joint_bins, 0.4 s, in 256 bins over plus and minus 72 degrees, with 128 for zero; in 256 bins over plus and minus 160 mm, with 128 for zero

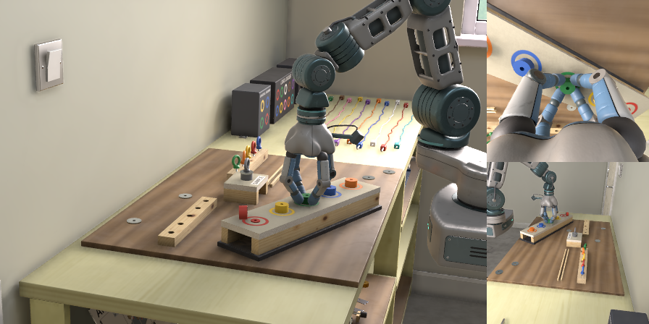R joints 47 -84 11 121 0 48 -11, 432 74 86, 0 0 -100, 67 74 0, 21, tips 0 -20 157, 19 0 157, 0 20 157, -21 0 157. Torso joints 568. Base. Camera 112 1625 614, 27 -92 -28, -96 -29 3

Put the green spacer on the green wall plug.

128 128 128 128 128 128 128 53 128 115 131 145 128 133 128 145 133 112 128 132 128 128 128 128
